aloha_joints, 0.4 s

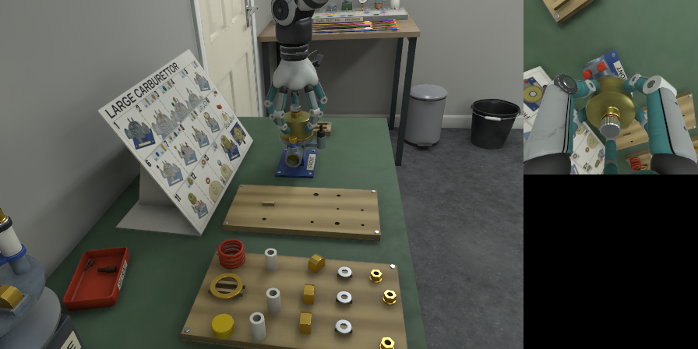R joints 16 42 83 0 55 -132, 655 -172 115, 0 0 -100, -44 90 0, 67, tips 0 -40 146, 39 -12 146, 25 34 147, -24 34 146, -39 -12 146. Torso joints 704. Base. Camera 298 615 492, 44 -74 -51, -88 -47 -7
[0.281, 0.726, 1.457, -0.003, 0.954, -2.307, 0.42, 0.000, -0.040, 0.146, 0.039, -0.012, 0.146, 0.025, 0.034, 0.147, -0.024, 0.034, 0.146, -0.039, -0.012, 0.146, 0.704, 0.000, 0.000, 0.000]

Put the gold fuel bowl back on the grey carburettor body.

[0.281, 0.725, 1.456, -0.003, 0.956, -2.307, 0.45, 0.000, -0.042, 0.147, 0.042, -0.013, 0.147, 0.025, 0.035, 0.147, -0.024, 0.035, 0.146, -0.042, -0.013, 0.147, 0.703, 0.000, 0.000, 0.000]
